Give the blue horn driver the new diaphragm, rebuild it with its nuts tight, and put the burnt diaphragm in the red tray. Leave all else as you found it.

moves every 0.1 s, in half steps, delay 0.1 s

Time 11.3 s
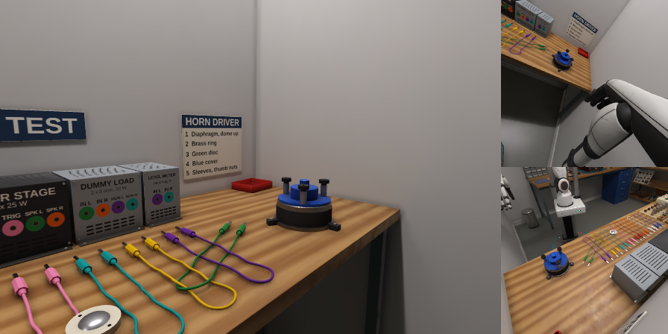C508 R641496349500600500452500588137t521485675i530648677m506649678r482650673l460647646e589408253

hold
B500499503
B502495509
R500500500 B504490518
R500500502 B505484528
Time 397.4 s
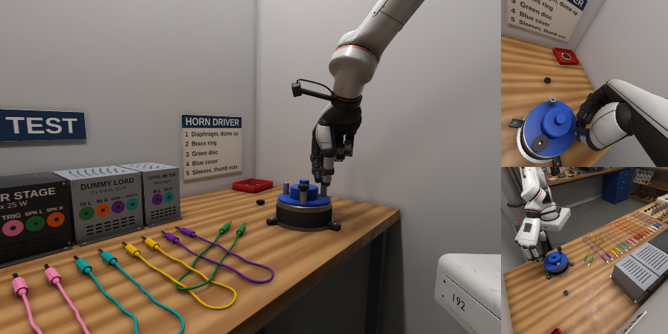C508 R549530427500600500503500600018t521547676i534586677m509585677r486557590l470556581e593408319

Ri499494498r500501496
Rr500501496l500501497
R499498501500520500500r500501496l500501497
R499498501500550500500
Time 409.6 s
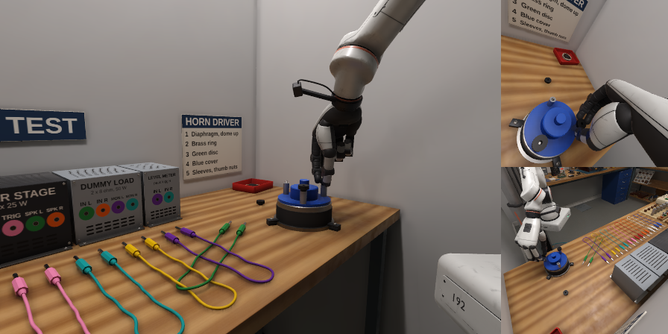C508 R549530427500600500502500600017t521547676i534585678m509584678r486558585l470558577e593408319

R500498500500548500500
R499498501501568499500r499501497l500501497
R499500501501578499500
R499498501500590497500r500502498l500501498
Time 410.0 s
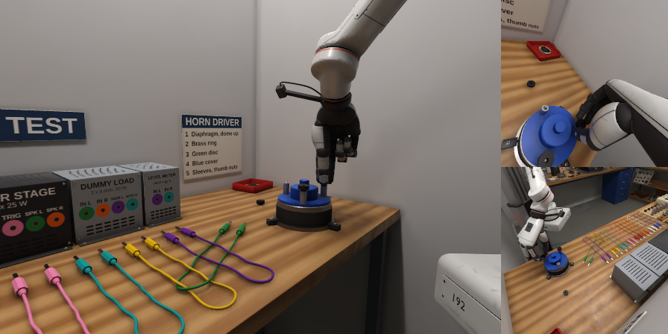C508 R549530427500600500538500592017t521546677i534585678m509584678r486559581l469559574e590408323

R500498503499600499500
R501500501499606499500
R501500501499608499500r499502499
R501500501497612497500
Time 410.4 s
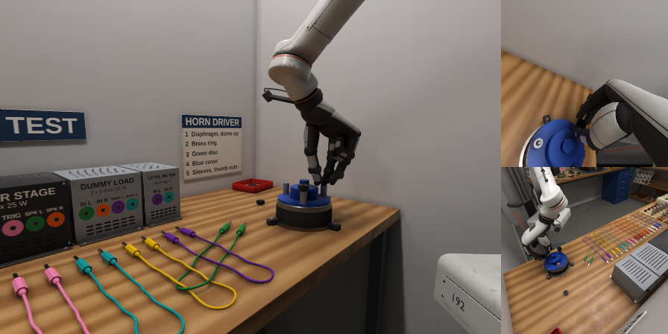C508 R549530427499600501592501540017t521546677i534584678m509584678r486560580l469559573e577412336

R503500500497610497500
R503500500497612500500
R503500500499612501500
R504500499499610501500
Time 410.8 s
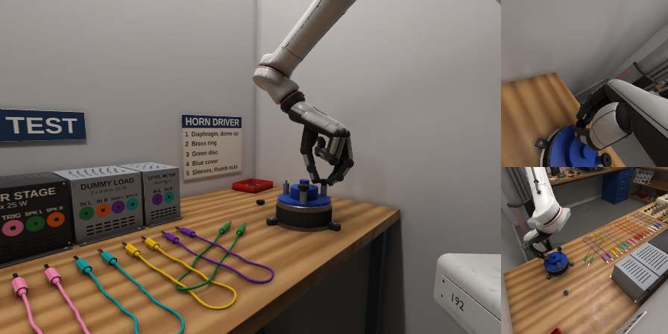C508 R548530427500600501595500469017t520546677i534584678m509584678r485561579l469560572e567423355

R503500497499608501500
R503500497499612501500
R503498497499610501500
R503498497500612503500
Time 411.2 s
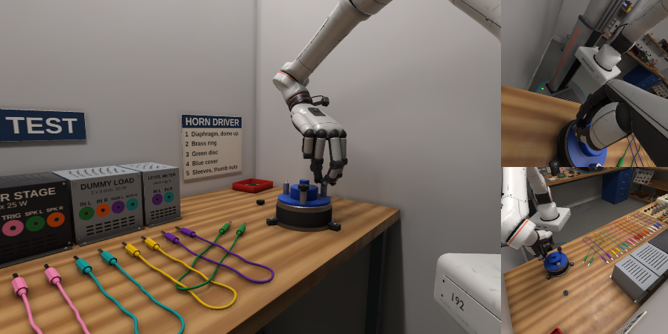C508 R548530427501600501532500405017t520546677i534584678m509584678r485561579l469560572e570430367

R503498497500596503500
R503498497498554504500t504515496
hold
hold
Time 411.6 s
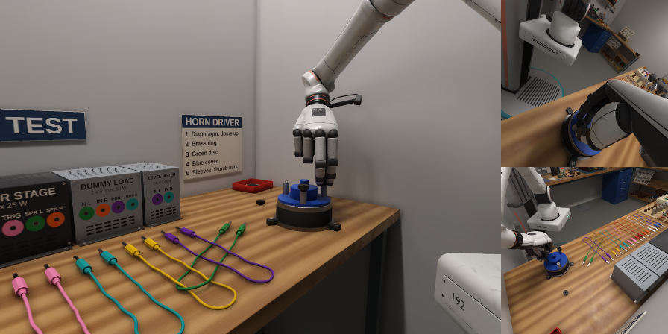C508 R549530428501600499477500403017t520547677i534584678m509585678r485561579l469560572e578430369

Rt504513496i499495498
R500500497501492501500t502505499i500498499m500498499
R500500497501454501500t500499500i500501500m500501500
R500498497500412500500i500501500
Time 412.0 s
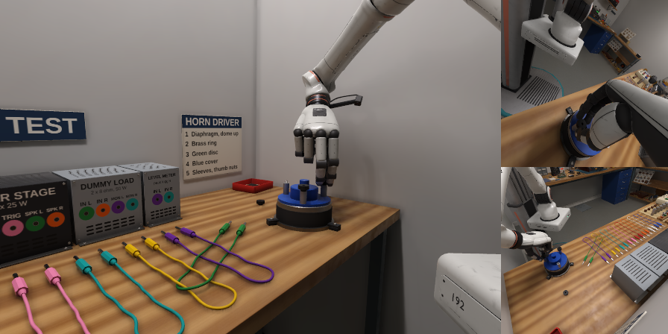C508 R549530427499600500484500401018t520546677i534585678m509585678r485561579l469560572e578429369

R500500497500392497500t500499500i500502500m500502500
R499500499500392497500t499498500i500503500m500502500
R499498499500390497500t499496500i500505500m500505500r500500501l500500501
R499498499500390497500t500494499i500506500m500506500r500500504l500500504
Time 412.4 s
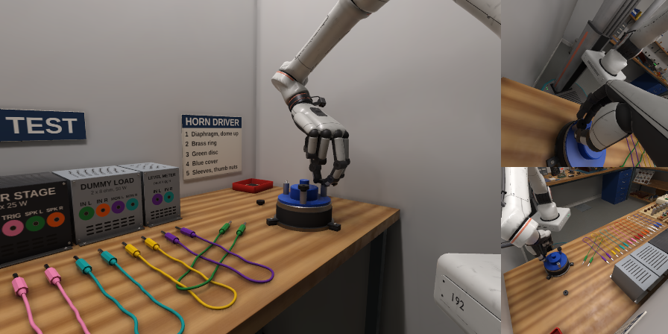C508 R549530427499600500559501419023t520543677i534587678m509588678r485561579l469560572e570430366

R500496497500390497500t501497500r500497508l501497507
R500496497500390497500r501495507l502495506
R499496499501392499500r500498507l501498506
R499498499501400499500t501501500r500499506l501499505
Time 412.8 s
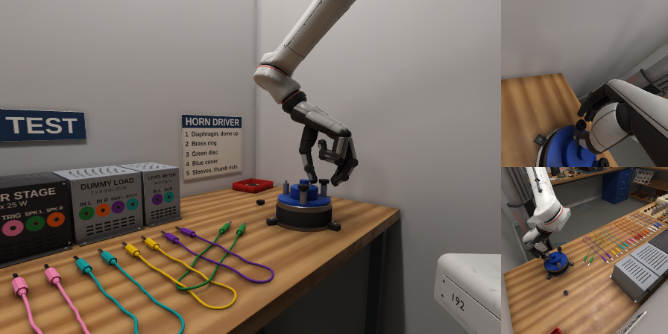C508 R549530427499600499599500489033t521539677i534593678m509593678r486557588l469555580e568422353

R499498496501434499500r500500503l501500503
Rr500500503l501500502
Rr500500502
hold
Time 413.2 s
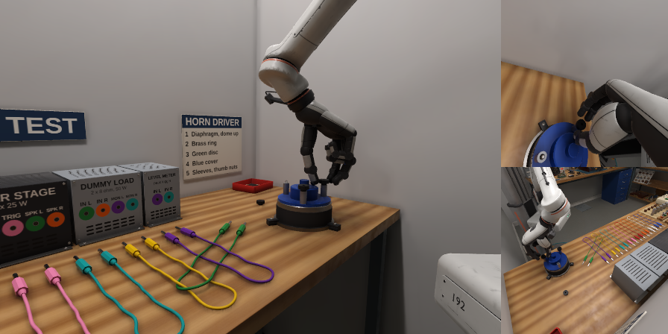C508 R549530427500600500596500528032t521540677i534593678m509593678r486557592l470555584e573415342

Rt500504500i500498501m500497500
Rt500506500i500493501m500495500
Ri500495500m500495500
Rt500505500i500493500m500495500
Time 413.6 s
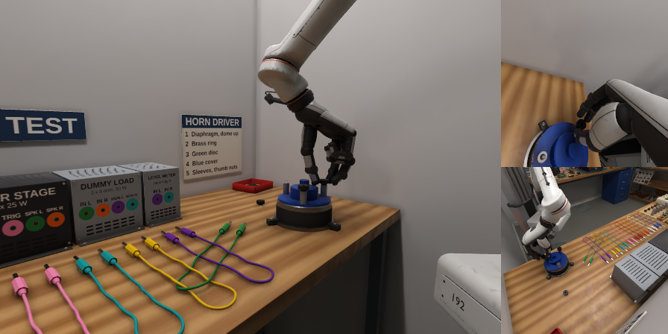C508 R548530427500600500596500528024t521544677i534588679m509590678r486557594l470556584e573415342

Rt500500499m500495500
Rt500506498i499497499m500498499r500500499
Rt501515495i498494497m500496497r500500496l500500497
Rt502524493i498490496m499492496l501500496
Rt502524492i498489496m499491496r500500496l501501496
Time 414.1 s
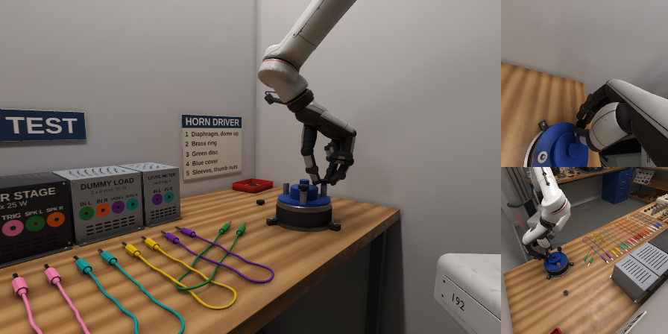C508 R548530427500600500596500528018t521546676i533585678m509585677r486557592l470556584e573415342

R503498500500498500500r500500496l501501496
R504498499t502523492i498488496r500500496
Rr500501496l500501497
R504496499500508500500r500501496l500501497
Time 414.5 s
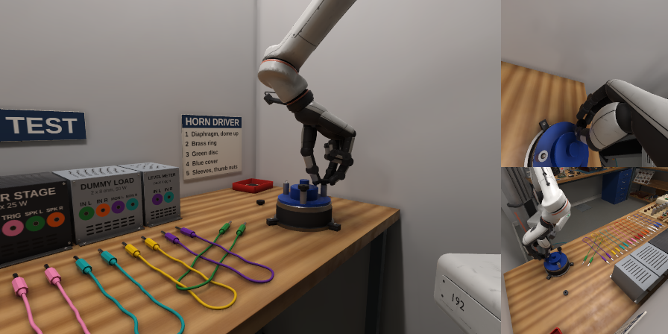C508 R548530427500600500596500528016t521547676i534584678m508584677r486557587l470557578e573415342

R504496499500548500500
R504498499500588500500r499501496l500501497
R504498499500606500500
R504498499500610500500
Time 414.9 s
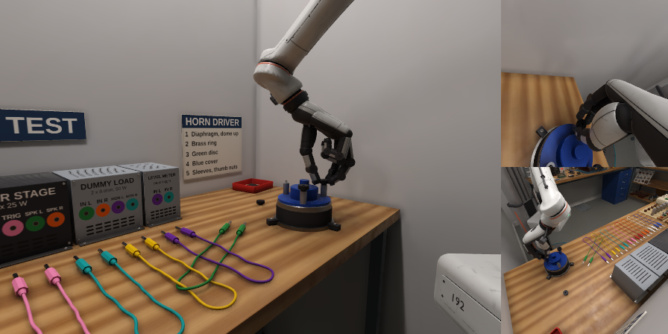C508 R548530427500600500600500494015t520547676i534583678m508584677r486558583l470558575e569420350

R503498497500612500500t505523492i498490496r500502498l500501499
R503498497499610501500
R503498497499610501500
R504498496500612503500t509523493i497491497m500490496r500502499
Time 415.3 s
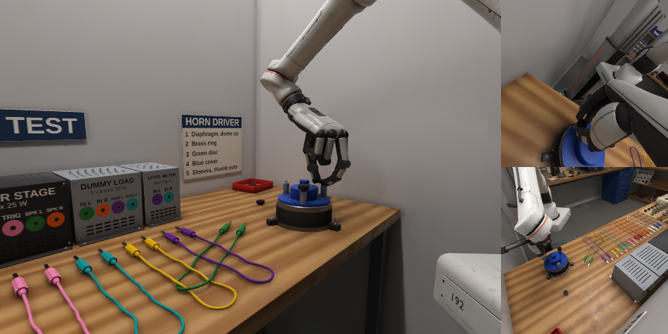C508 R548530428501600501564500423015t517548676i534582677m508585677r486560580l469559573e568429364

R503498494500610503500
R502496496500604503500
R500496497498566504500t513523493
hold
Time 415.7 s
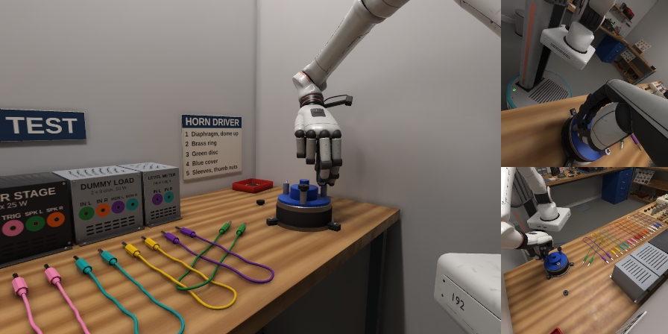C508 R549530428502600500488500401015t514548675i534582677m509586677r486561579l469560573e577430370

R496498496500506503500m499487494
hold
hold
Rt509517495i499494498m500490496
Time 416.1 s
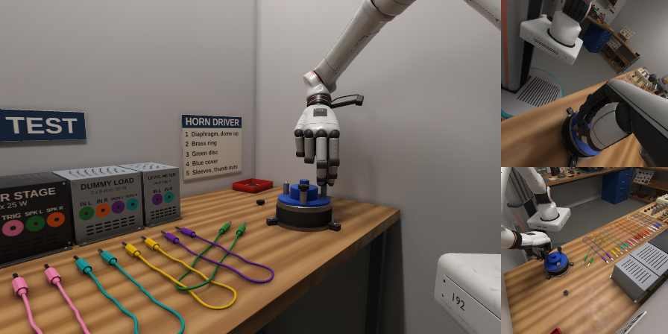C508 R549530428501600500478500402015t517548676i534581677m508587677r486561579l469560573e579429369

R494498497501492501500t503506499i499498500m500497499
R494498497501454501500t500499500i500501500m500501500
R496498496500416500500i500501500m500501500
R494500497499396499500t499499500i500502500m500502500
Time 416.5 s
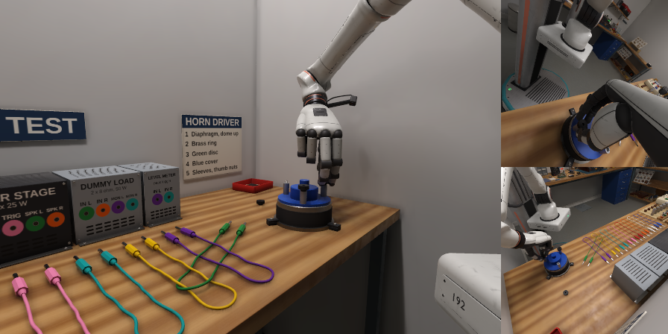C508 R549530428499600501502501400018t518546676i534582677m509588678r486561579l469560573e577430369

R496498498499398499500t499499499i500503500m500503500
R497498497499434499500t500496499i500507500m500506500r500499502l500499502
R499496499500476497500t502495500i500509500m500503500l500500504
Rt503496500m500502500r500497508l500498505
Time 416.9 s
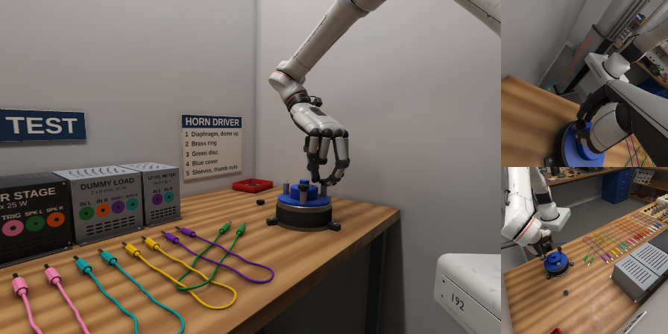C508 R548530427499600500556501417025t517543676i534587677m509591678r486561580l469559573e569430366

Rt503498501i500503500r500498505l501497508
Rr500498509
Rr500499507l502498504
R502498496r500499506l501500502
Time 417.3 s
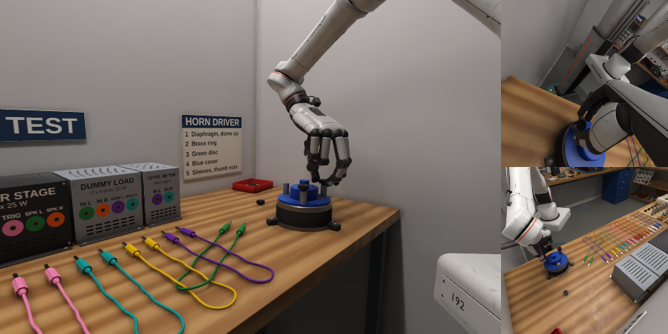C508 R548530427500600500557500418033t521539677i534593677m509593678r486558590l469556582e569430366

Rl501500502
hold
hold
Rt501506500i500496500m500495500
Rt501511500i500491500m500490500
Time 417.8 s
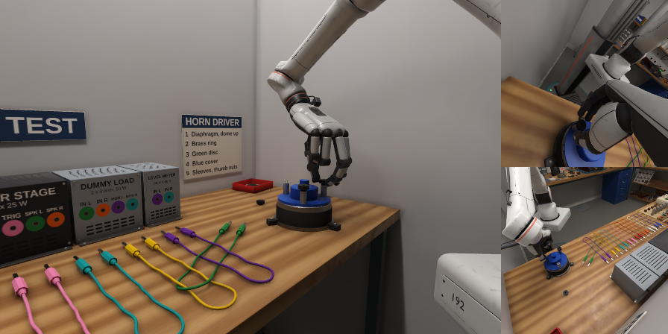C508 R549530427500600500557500418033t521539677i534593677m509593678r486557594l470556584e569430366

Rt501503499i499500500m500499500
Rt501510497i499498499m500498498r500500497l500500498
R502498496t501518494i499495498m500495497r500500496l501500496
Rt502523492i499490497m500491496r500500496
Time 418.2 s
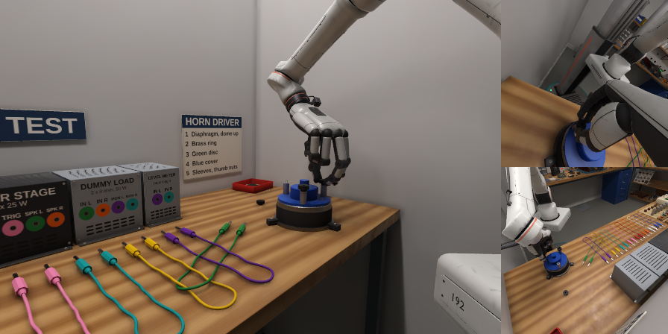C508 R549530427500600500557500418021t522546676i533588677m509587676r486557592l470556583e569430366

Rt502522493r500500496l501501496
Rt502522493m499493498r500500496l501501496
Rr499500496
Rr499501496l500501497
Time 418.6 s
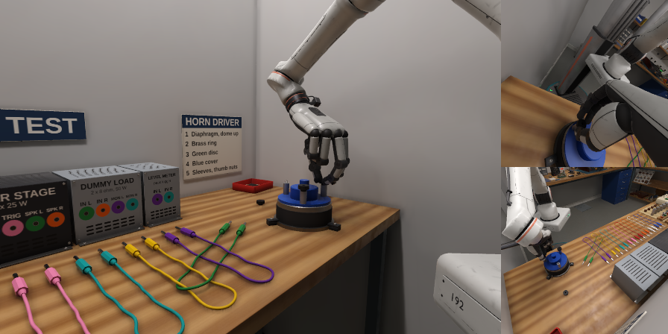C508 R548530428500600500557500418016t522547676i533585676m508585676r487557587l471557578e569430366

Rr500501496l500501497
Rr500501496l500501497
R503498494500524500500r500501497l500501497
R503498494500568500500r499502498
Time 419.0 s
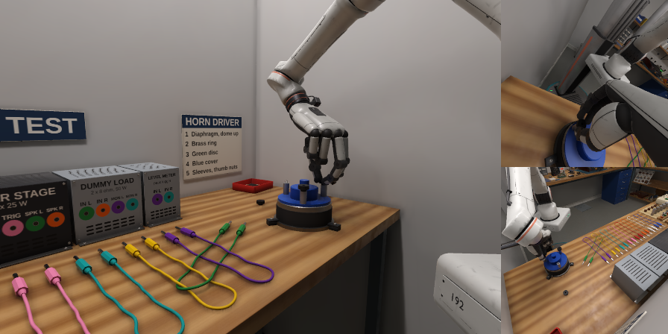C508 R548530428500600500555500417016t522547676i533585676m508584676r486558582l470558574e569430366

R503498494500600500500l500501499
R503498494500612503500t504522493i499495499m500493497r499502499
R503496494500586503500t508522493r500502499
R502496496500544503500t511522494
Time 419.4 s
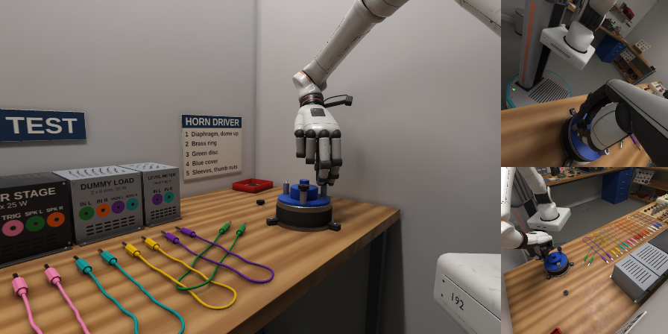C508 R549530428501600500489500401015t514548675i534584676m508585676r486560580l469559573e576430369

Rt513521493
hold
Rt514521493i498494498
Rt507511497i499497499m500496498
Rt499500500i500499500m500501500
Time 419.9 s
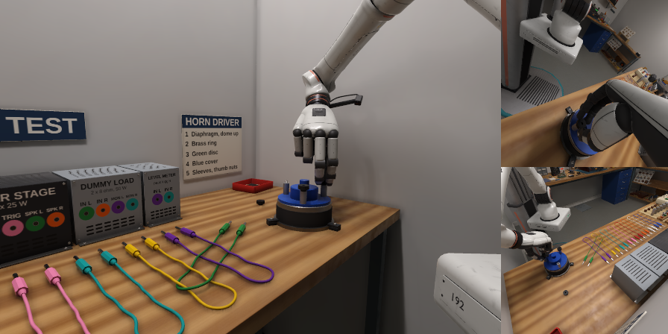C508 R548530428500600500479500402015t515549675i534585677m508585676r486561580l469559572e578429369

Rt498499500i500501500
Rt499499500i500502500m500502500
R500486497t500499500i500503500m500502500
R500466497t500499499i500503500m500503500
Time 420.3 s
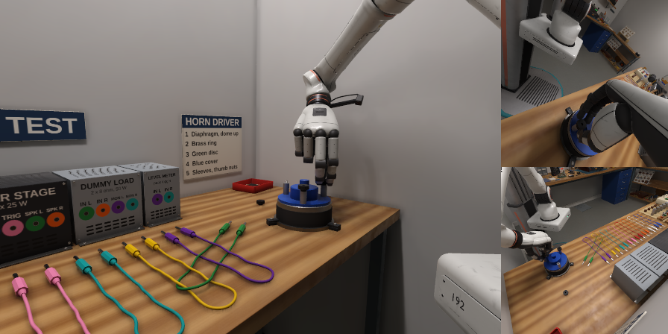C508 R549530427500600500478500402019t514546676i534585677m508586677r486561580l469559572e578429369

R496456504500492500500t500498499m500503500
R487460512500474500500t503496501i500503501m500503501r500498505l500500503
R475476521499456499500t505496501i500503501m500503501l500499505
R467486529499440499500t505497501i500503501m501503501r500496506l501497508
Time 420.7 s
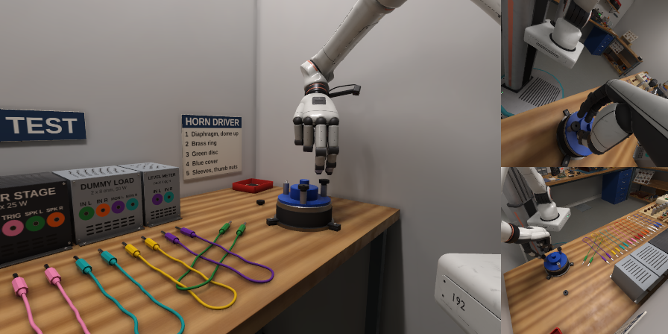C508 R548523428499600500483500401024t514544675i534588677m508589677r486561580l469559573e577429368

R464494532499432499500t504499501r500498508l501498505
R464498529501428499500i500502500l500500504
R465500525501428499500t501500500r500501505l500500502
R465500525501426499500i500501500r500500503l500500502
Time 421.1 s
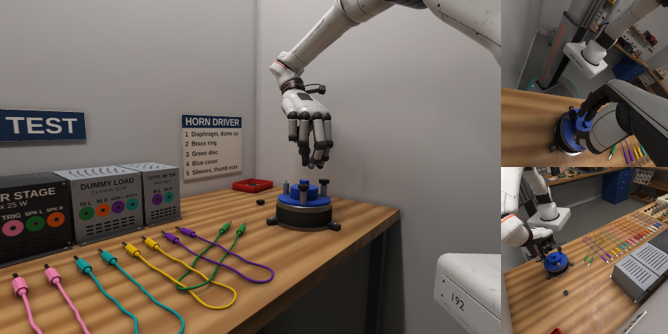C508 R540520435499600500535500406031t521540677i534592678m509593678r486557591l469557581e567437373

R467502526501428499500r500500502
R468502525501428499500l501499502
R465502525501426499500
R464504526501428499500
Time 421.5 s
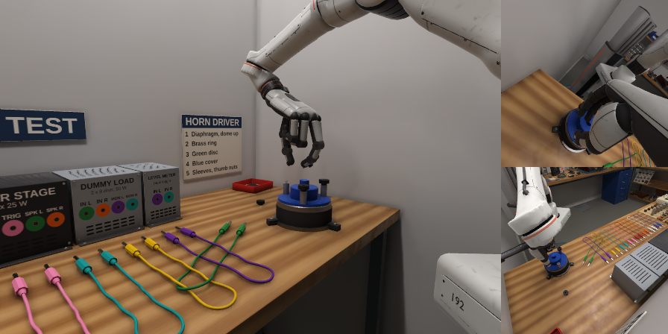C508 R533520441499600499579500438032t521540676i534593678m509593678r486557594l469556583e558440372

R462506527503428500500
R460508527503432500500
R457510527503444500500
R453518528503460500500
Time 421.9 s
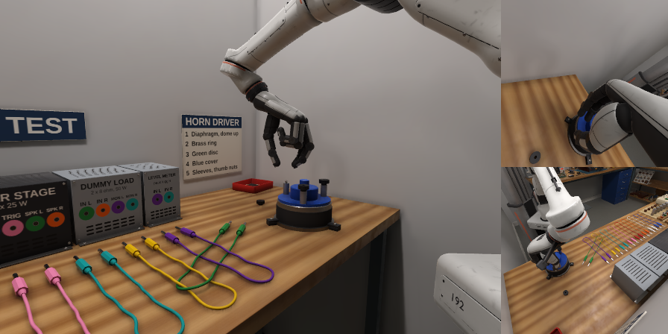C508 R525522447500600499599500487032t521540676i534593678m509593678r486557594l470556584e553439367

R447534531503476500500
R441556534501490501500
R448572530
R468574519
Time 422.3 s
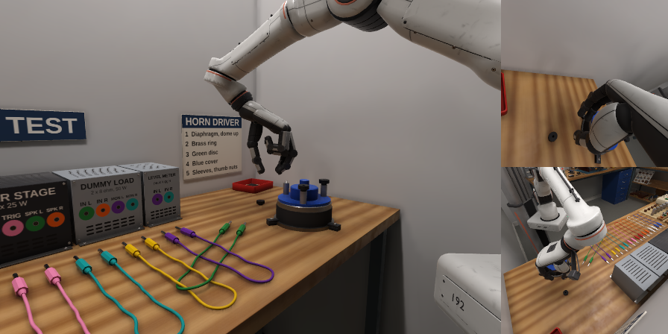C508 R513529454501600499600499507032t521540676i534593678m509593678r486557594l470556584e546449370

R483562508
R494544503
R500526500
R501510499
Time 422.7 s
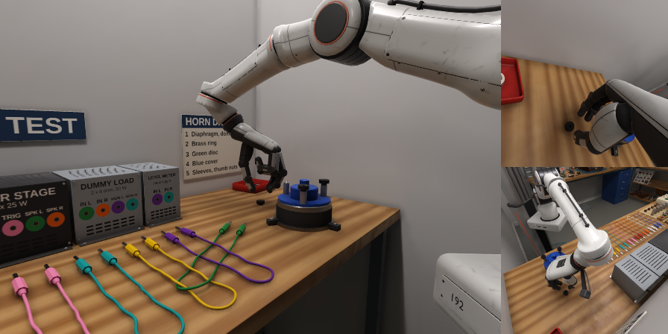C508 R509542457501600499600499507032t521540676i534593678m509593678r486557594l470556584e542459374

hold
hold
hold
R501510507
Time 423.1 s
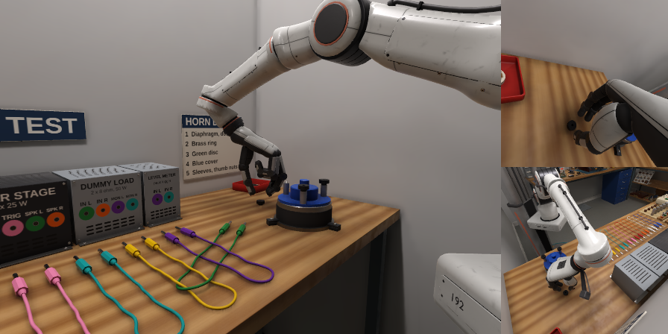C508 R508545457500600499600500507032t521540676i534593678m509593678r486557594l470556584e542459374

R500522514
R500530511
R500528506
R501522501
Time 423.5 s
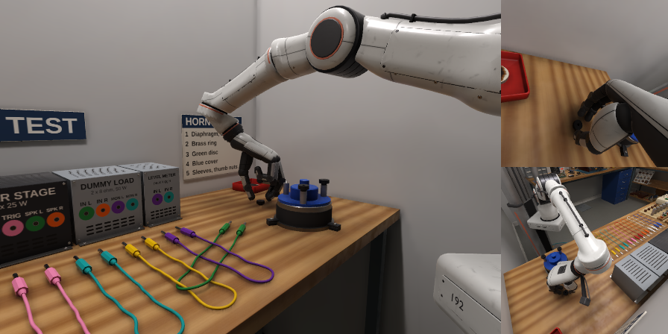C508 R508550459500600499600500507032t521540676i534593678m509593678r486557594l470556584e541464376

R501516499
hold
Rt501499500
R503500497
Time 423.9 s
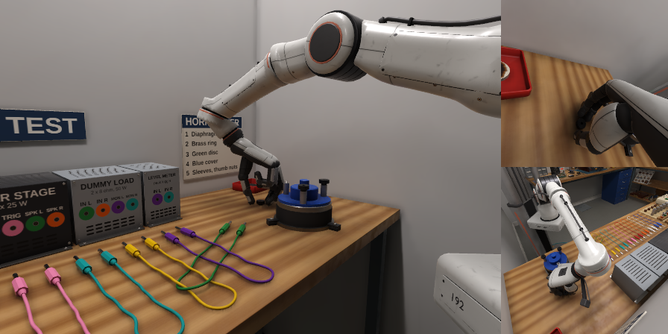C508 R508553460500600499600500507031t521541676i534593678m509593678r486557594l470556584e541466376

Rt501499501
Rt500501501i500498500m500498500
Rt500507500i500492500m500495500
R501500499t500505500i500490500
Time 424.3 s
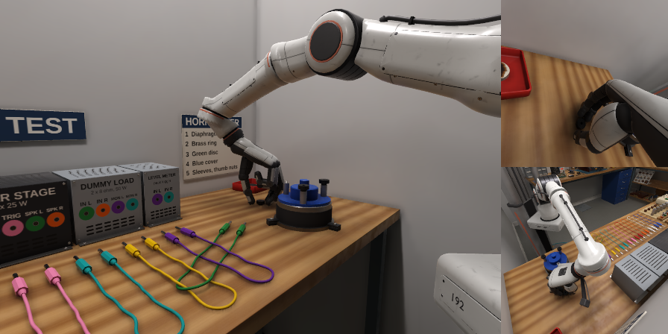C508 R508553460500600499600500507030t521541677i534592678m509592678r486557594l470556584e541465376

Rt500506500i500495500m500495500
Rt500505500i500497500m500495500
Rt501501500i500499500m499500500
Rt501505498i499497499m500500499r500500499l500500499
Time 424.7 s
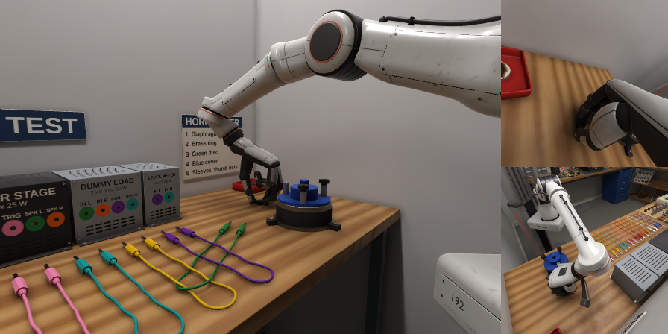C508 R508553460500600499600500507020t521545677i534585678m509586678r486557594l470556584e541465376

Rt501508497i499495498m500499498r500500496l501500496
R503498497t501510497i499495498m500497499l501501496
R503488497r500500496l501501496
R503472497t501507499r500500496l501501497
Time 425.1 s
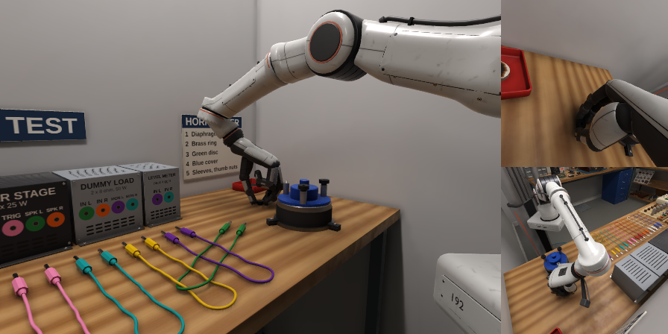C508 R508553460500600499600500507018t521546676i534585678m509586677r486557591l470556581e541465376

R503452497500492500500t501505499m500499499r500500496l500501497
R503440497500480500500r500501496l500501497
R503432494500466500500t501506498r500501496l500501497
R505434490500456500500t502507498m500498500r500501496l500501497
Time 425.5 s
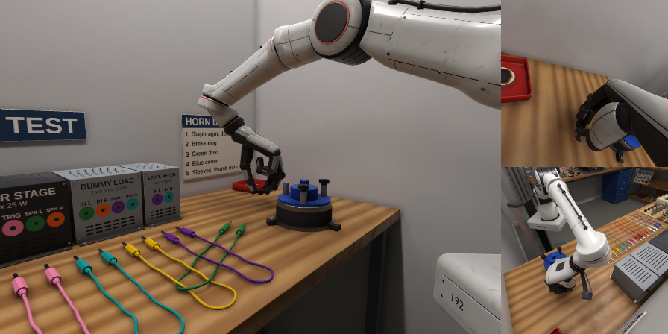C508 R508544460500600499599500514018t520546676i534585678m509586677r486557586l470558577e542459374

R507440485500450500500t502508498i499495499r499501496l500501497
R512446481501448499500t502509498i499494499m500497499
R515450478501448501500t501509498r499502498
R516454474501448501500i499493498m500497499
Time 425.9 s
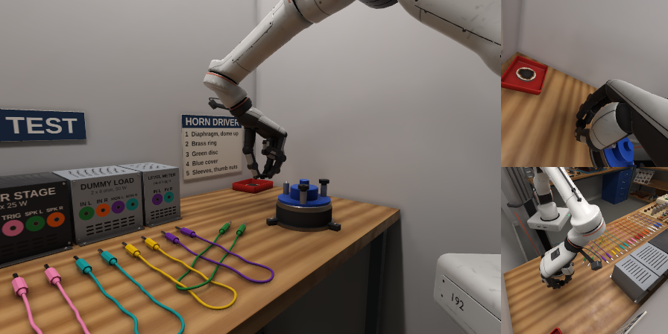C508 R510531456501600499585500553017t521547676i534585678m509585677r486558581l469559573e549439363

R521460469500450500500r500502499
R521466464500448500500
R524474461501448501500
R525480457501448501500
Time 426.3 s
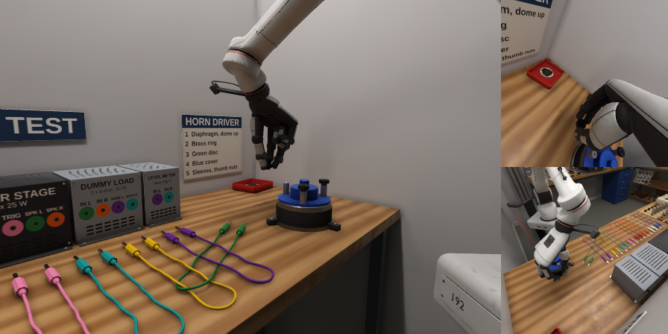C508 R514523450500600500557500582017t521546676i534584678m509585677r486560580l469559573e562423350

R527486455500448500500
R528490454500450500500
R530496453499452501500
R531500451499456501500
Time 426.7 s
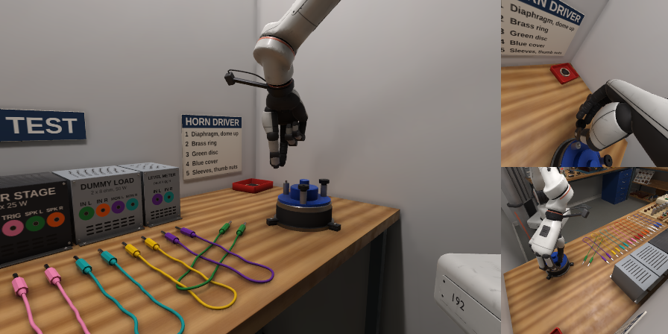C508 R520521440501600500521500598017t521546676i534584678m509585677r486560580l469559573e575413337

R527510455500462500500
R519520468500472500500
R510526482499484501500
R503526494
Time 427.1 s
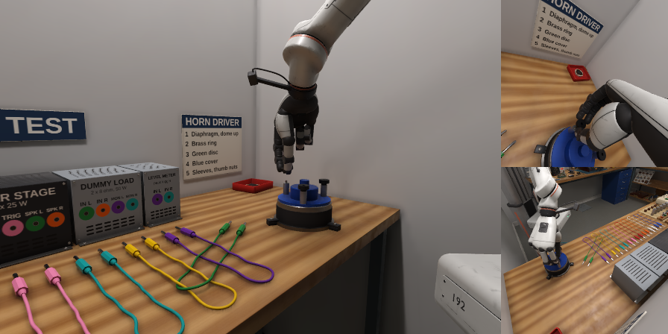C508 R525524432501600500495500600017t521546676i534584678m509585677r486560580l469559573e585409328

R501516499
hold
hold
hold
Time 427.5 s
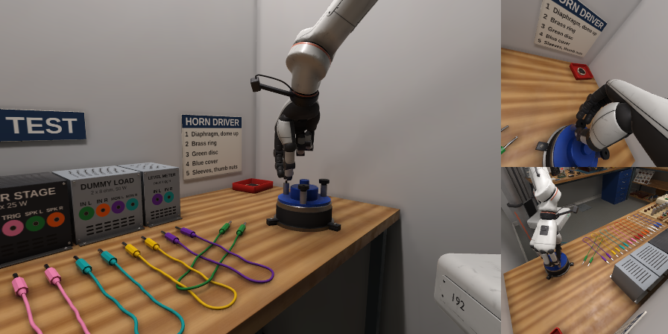C508 R525527432500600500494500600017t521546676i534584678m509585677r486560580l469559573e584409328

hold
hold
R500500500
hold
hold
R500498500
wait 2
R501502501500496500500
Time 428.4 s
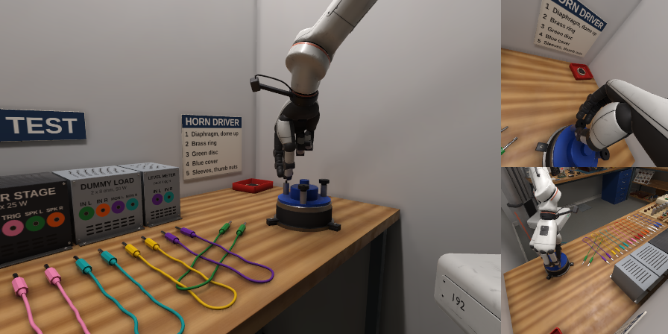C508 R525527432500600500494500600017t521546676i534584678m509585677r486560580l469559573e584409329

R503504503500494500500
R501508501
R500508500
R500506497
